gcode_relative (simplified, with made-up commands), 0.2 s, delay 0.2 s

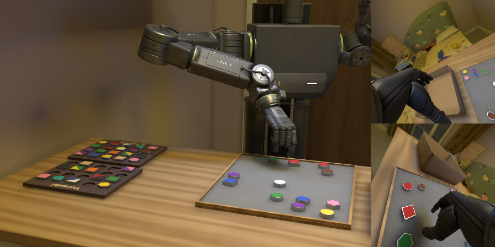R 410 -104 56, 0 -1 -100, 89 45 -1, 22, tips 12 15 104, 13 63 105, 6 37 62, -9 33 56, -18 33 50. L 510 56 373, 0 0 -100, -100 0 0, 81, tips 13 10 103, 18 -89 104, 3 -90 105, -11 -90 102, -24 -88 86. Base. Camera 1631 -426 415, -97 5 -23, 5 100 1

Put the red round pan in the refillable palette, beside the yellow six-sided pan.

T1 G91 G1 X1.9 Y29.4 Z-7.2 A0.0 B0.0 C0.0 S22.6
T2 G91 G1 X-0.1 Y0.4 Z0.0
